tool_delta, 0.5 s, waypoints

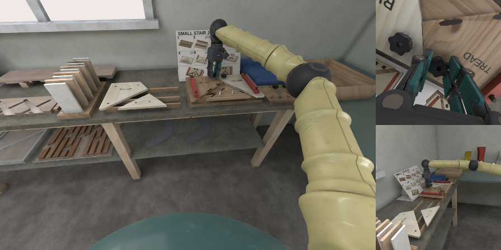R 153 417 857, 1 100 0, -92 1 -38, 30. Base. Head -2 45. Camera 493, 0 71 71, 100 0 0

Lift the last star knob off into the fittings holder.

R500499482500500504490 B500500500
